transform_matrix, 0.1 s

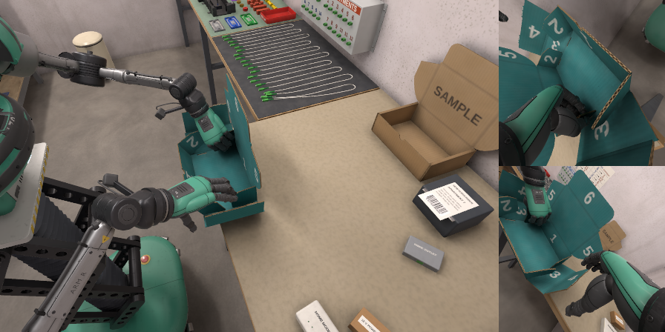R 418 -175 150, 28 0 -96, 84 48 25, 88, tips 15 -5 125, 21 98 125, 4 98 125, -12 99 122, -27 97 106. L 507 128 30, 39 26 -88, -7 96 25, 0, tips 17 -38 123, 21 -50 124, 3 -49 122, -11 -50 119, -28 -50 109. Base. Camera 419 -531 693, 17 62 -76, 95 -30 -4
right matrix: -0.458 0.842 0.285 0.418 0.879 0.477 0.003 -0.175 -0.134 0.251 -0.959 0.150; gripper: 0.088; thumb: 0.015 -0.005 0.125; index: 0.021 0.098 0.125; middle: 0.004 0.098 0.125; ring: -0.012 0.099 0.122; little: -0.027 0.097 0.106
left matrix: -0.916 -0.072 0.394 0.507 0.036 0.965 0.262 0.128 -0.399 0.254 -0.881 0.030; gripper: 0.000; thumb: 0.017 -0.038 0.123; index: 0.021 -0.050 0.124; middle: 0.003 -0.049 0.122; ring: -0.011 -0.050 0.119; little: -0.028 -0.050 0.109
base: 0.000 0.000 0.000

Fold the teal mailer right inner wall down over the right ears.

right matrix: -0.394 0.850 0.349 0.415 0.910 0.415 0.015 -0.216 -0.132 0.323 -0.937 0.140; thumb: 0.015 -0.004 0.124; middle: 0.004 0.097 0.125; little: -0.027 0.099 0.106
left matrix: -0.925 -0.069 0.374 0.506 0.038 0.962 0.270 0.131 -0.378 0.264 -0.887 0.014; thumb: 0.021 -0.075 0.102; index: 0.019 -0.031 0.114; middle: 0.005 -0.043 0.119; little: -0.028 -0.051 0.109
